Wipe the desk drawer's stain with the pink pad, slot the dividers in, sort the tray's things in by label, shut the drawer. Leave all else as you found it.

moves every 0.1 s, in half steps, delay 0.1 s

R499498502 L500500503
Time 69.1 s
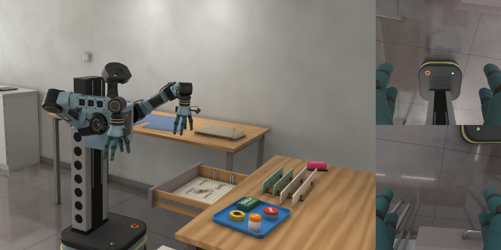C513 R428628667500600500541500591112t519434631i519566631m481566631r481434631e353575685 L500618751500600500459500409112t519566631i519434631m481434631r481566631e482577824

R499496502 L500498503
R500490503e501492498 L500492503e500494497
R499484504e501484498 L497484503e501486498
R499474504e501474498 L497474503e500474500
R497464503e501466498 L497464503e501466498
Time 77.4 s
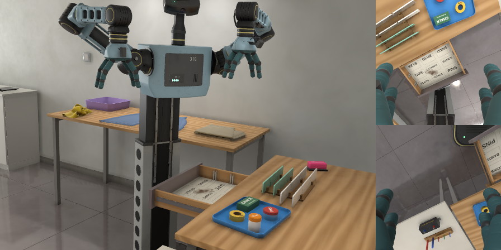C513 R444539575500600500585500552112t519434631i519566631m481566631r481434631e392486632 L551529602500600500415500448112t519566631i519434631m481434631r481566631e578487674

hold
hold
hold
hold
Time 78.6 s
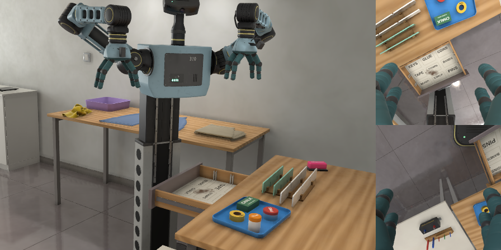C513 R443539575500600500585500552112t519434631i519566631m481566631r481434631e392486632 L554532605500600500416500446095t519555631i519444631m481444631r481556631e583488677

L587574579500476500500t500489500i500511500m500511500r500489500
L592578583500474500500t500489500i500511500m500511500r500489500
L592580586500474500500t500489500i500511500m500511500r500489500e571530586
L593582585502474501500t500496500i500510500m500510500r500489500e564532588
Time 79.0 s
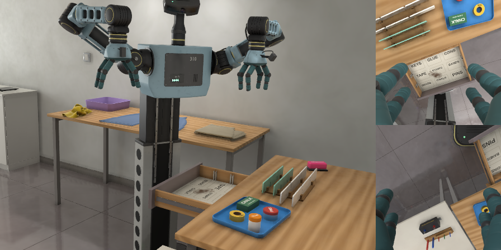C513 R444539575500600500585500552112t519434631i519566631m481566631r481434631e392486632 L568543616500600500424500435070t519542631i519456631m481456631r481544631e596493690

L593582585502474501500t500496500i500504500m500504500r500496500
L593582585502474501500t500497500i500504500m500504500r500496500
L593584585501474498500t500496499i500505499m500505499r500495499
L593584585501474498500t500489498i500517497m500517497r500483497
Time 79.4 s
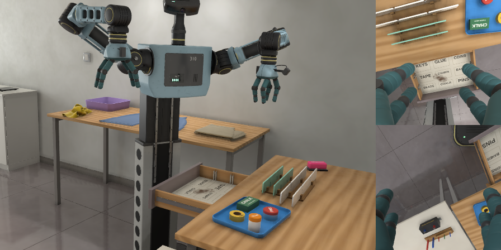C513 R444539575500600500585500552112t519434631i519566631m481566631r481434631e392486632 L581555627500600500433499426059t519537631i519462632m481462632r481538632e603497701

L592582586501474498500t500496499i500506499m500506499r500494499
L592582586500474500500t500502500i500497500m500497500r500503500
L592582586500474500500t500505501
L593582585501474498500r500506501
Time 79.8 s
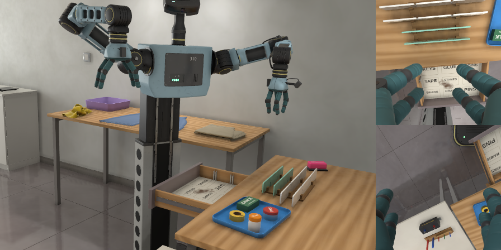C513 R444539575500600500585500552112t519434631i519566631m481566631r481434631e392486632 L598570642500600500445499416048t519533630i519469630m481469630r481531630e610508720

L593582585501474498500
L593582585501474498500
L593582585501474498500e497562568
L593582585501474498500e492554564
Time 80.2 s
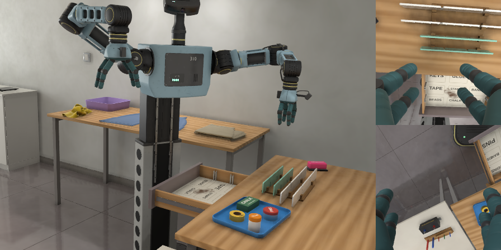C513 R444539575500600500585500552112t519434631i519566631m481566631r481434631e392486632 L611581653499600500456499410054t519535631i519465631m481465631r481535631e610515729

L593582585501472498500
L595582583500472497500
L595582583500472497500
L595582583500474497500
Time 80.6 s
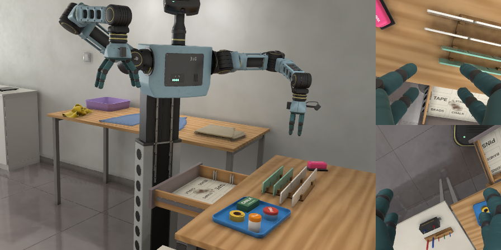C513 R444539575500600500585500552112t519434631i519566631m481566631r481434631e392486632 L627596667499600500472500404054t519535631i519465631m481465631r481535631e609524740

L593582585501474498500
L593582585501474498500
L595582583500474497500
L595580583500474497500
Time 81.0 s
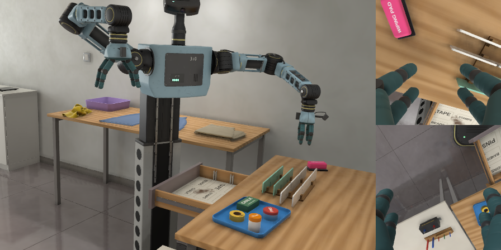C513 R444539575500600500585500552112t519434631i519566631m481566631r481434631e392486632 L642609680499600500486500401054t519535631i519465631m481465631r481535631e608526743

L593580582500474497500
L591576578500474497500
L579566567500478497500
L564554554500482497500
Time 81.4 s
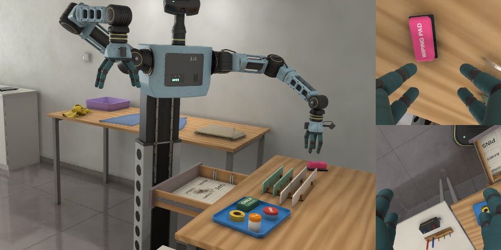C513 R444539575500600500585500552112t519434631i519566631m481566631r481434631e392486632 L656622693499600500500500400054t519535631i519465631m481465631r481535631e609529738

L542534533
hold
hold
L502500501
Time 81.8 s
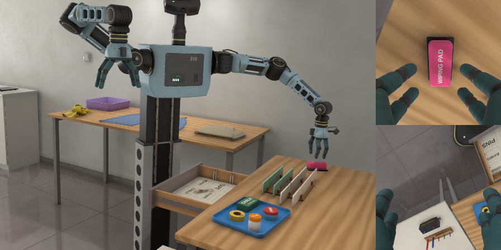C513 R444539575500600500585500552112t519434631i519566631m481566631r481434631e392486632 L663627699499600500506500400054t519535631i519465631m481465631r481535631e610531734

hold
hold
L501518498
L504538498
L504556498
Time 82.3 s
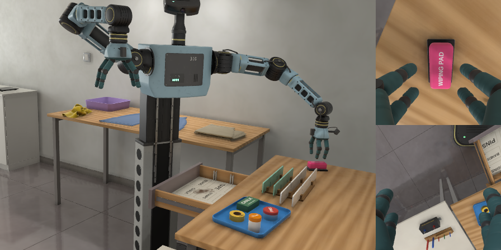C513 R444539575500600500585500552112t519434631i519566631m481566631r481434631e392486632 L664629698500600500506500400054t519535631i519465631m481465631r481535631e610532732

L503562500
L501558498
L499548502
L499532502
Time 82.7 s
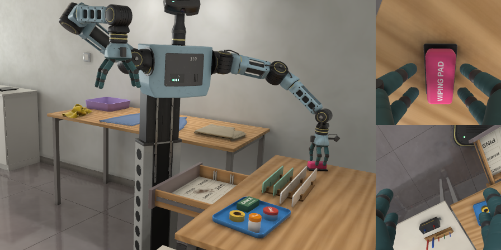C513 R444539575500600500585500552112t519434631i519566631m481566631r481434631e392486632 L665637698499600500506500400054t519535631i519465631m481465631r481535631e611536727

hold
hold
hold
hold
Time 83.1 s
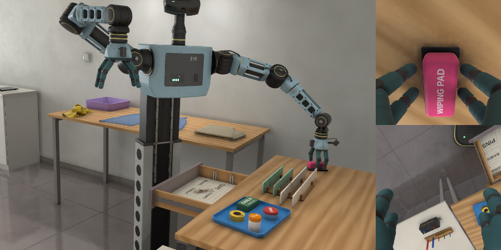C513 R444539575500600500585500552112t519434631i519566631m481566631r481434631e392486632 L665641698500600500506500400054t519535631i519465631m481465631r481535631e610539725

hold
hold
hold
L496496502
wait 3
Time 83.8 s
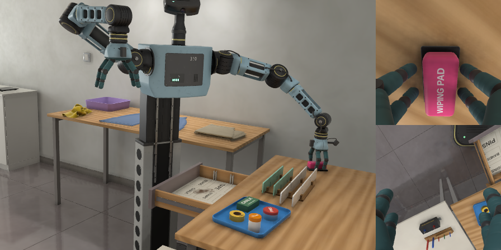C513 R444539575500600500585500552112t519434631i519566631m481566631r481434631e392486632 L664641698500600500506500400054t519535631i519465631m481465631r481535631e610539725

hold
Lt500488500i500512500m500512500r500488500
hold
Lt500488500i500512500m500512500r500488500
Lt500499500i500502500m500502500r500498500
Lt500492497i500514496m500512496r500487495
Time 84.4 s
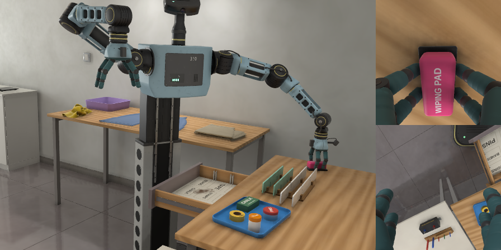C513 R444539575500600500585500552112t519434631i519566631m481566631r481434631e392486632 L664641698500600500506500400037t519525632i519472631m481473631r481527632e610539725

Lt500483493i500527490m500526490r500473489
Lt500477491i500535484m500534485r500465484
L499498502r500467485
L496486502t500479492
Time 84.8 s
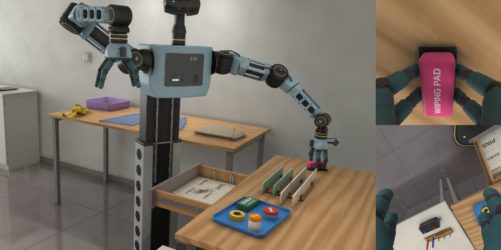C513 R444539575500600500585500552112t519434631i519566631m481566631r481434631e392486632 L664641698500600500506500400033t519524630i519474631m481475631r481524631e610539725

L490464499m500533485
L465452491498502499500e499466557
L429460479498508499500
L394474467500512500500
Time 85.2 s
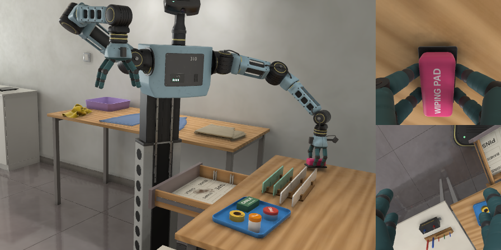C513 R444539575500600500585500552112t519434631i519566631m481566631r481434631e392486632 L660636697500600500505500400033t519524630i519474631m481475631r481524631e610534732

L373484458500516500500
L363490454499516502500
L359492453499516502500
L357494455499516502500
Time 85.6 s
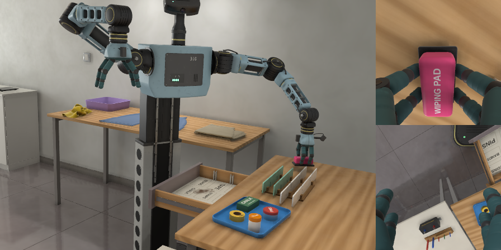C513 R444539575500600500585500552112t519434631i519566631m481566631r481434631e392486632 L643634691501600500497500400033t519524630i519474631m481475631r481524631e609532739

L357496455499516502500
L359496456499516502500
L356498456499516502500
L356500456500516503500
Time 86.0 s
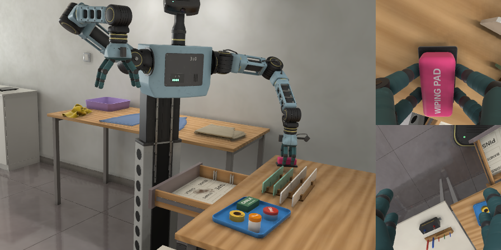C513 R444539575500600500585500552112t519434631i519566631m481566631r481434631e392486632 L619634683501600500488500401033t519524630i519474631m481475631r481524631e608531743

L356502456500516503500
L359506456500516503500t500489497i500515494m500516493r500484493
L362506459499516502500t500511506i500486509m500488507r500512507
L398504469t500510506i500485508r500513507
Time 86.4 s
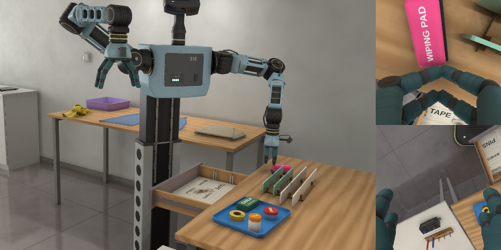C513 R444539575500600500585500552112t519434631i519566631m481566631r481434631e393486632 L597635676501600500479500402000t519509627i519496625m481493626r481506626e609534736

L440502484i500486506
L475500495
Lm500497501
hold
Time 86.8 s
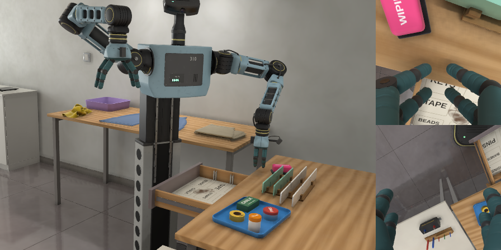C513 R444539575500600500585500552112t519434631i519566631m481566631r481434631e392486632 L589635674500600500477500403018t519518631i519483631m481483631r481517631e610535733

hold
L517492504500496500500t500508500i500491500m500491500r500509500
L539486510500492500500t500515500i500484500m500485500r500515500
L565476516500486500500i500486500m500486500r500514500
